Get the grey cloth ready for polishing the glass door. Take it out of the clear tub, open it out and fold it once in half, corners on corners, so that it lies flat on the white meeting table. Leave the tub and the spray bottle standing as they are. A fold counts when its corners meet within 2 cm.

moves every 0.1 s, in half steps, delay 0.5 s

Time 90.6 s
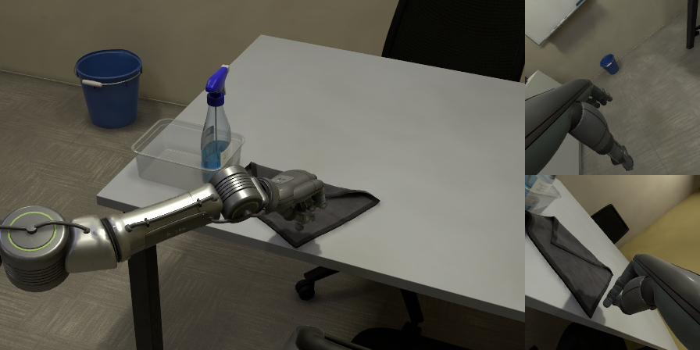C534 R530725540542589517548463579000t512564639i524540640m508556573r488552564l473551559e421689470 L242736679500600500468500405114t518513647i525376648m505376649r485375645l467377622e193742609

R460476509478474509500t504487503i498515502m499500507l500499504
R457476510477472511500t504496501i498505500m499499506r500500502l500500502
R456476512477472511500t503500500r500500503l500500502
R456476512477472511500t502501500i500499500
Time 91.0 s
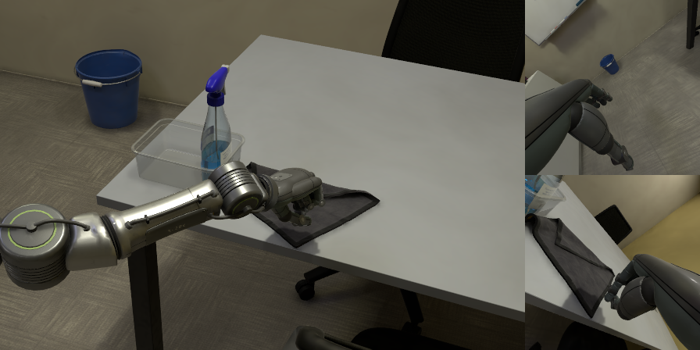C534 R528724540540590515546466582000t510549643i523558647m508553578r488549570l475548562e422688471 L242736679500600500468500405114t518513647i525376648m505376649r485375645l467377622e193741609

R456476512477474511500i499499500l500500502
R459476511479476510500
R464480509482478509500t501501500i499500500
R472484506486484506500i499500500
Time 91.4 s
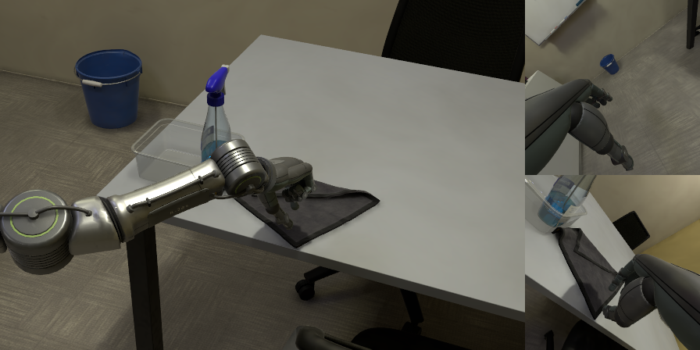C534 R521721542533594509533480592018t516531648i520581650m507552588r488548576l475546569e422685475 L242736679500600500468500405114t518513647i525376648m505376649r485375645l467377622e193742609

R480490504491490504500
Ri499500500
hold
hold
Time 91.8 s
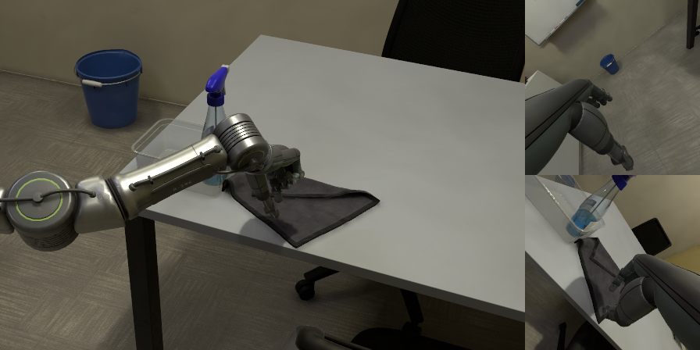C534 R514718544527596501518494598016t517531648i519580650m507552589r488548578l474547571e423681483 L242736679500600500468500405114t518513647i525376648m505376649r485375645l467377622e193742609

hold
R494500517504506502500t500502501i499496500
R489506539508514506500t501503500i500496499m500500499
R483514565513522511500t502516496i503483495m500500497r500500498l501500498
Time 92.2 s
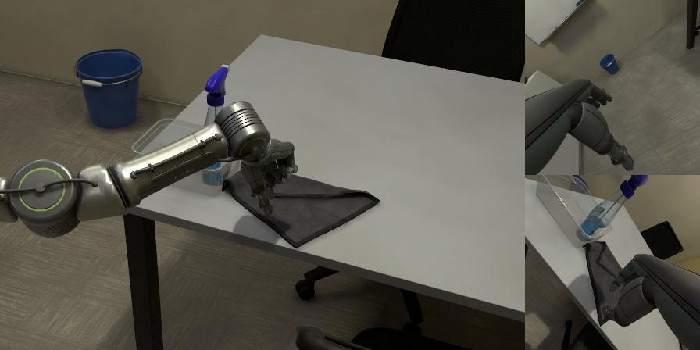C534 R511717545524597497512500599016t517532648i518580650m507552589r488548578l474547571e423678488 L242736679500600500468500405114t518513647i525376648m505376649r485375645l467377622e193742609

R480516581515528514500t500502500i500499500m501500500r500500501l501500500
R478518589517530515500t500507498i500493498m500500499r500500499l500500499
R477520591517530515500t499494502i498508502m500500502r500500501l500500501
R476526584515528514500i499505501m500500501
R480534572513524511500
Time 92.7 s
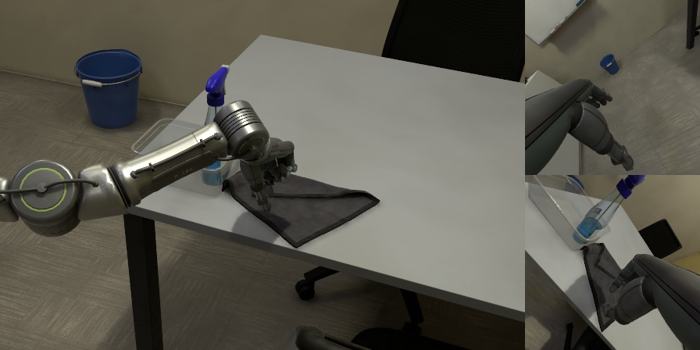C534 R510718551520598499519497598007t518538647i519573648m507552587r488548578l475547570e423680490 L242736679500600500468500405114t518513647i525376648m505376649r485375645l467377622e193742609

R485540548508516506500
R489542526505508503500
R493540510
R494536504
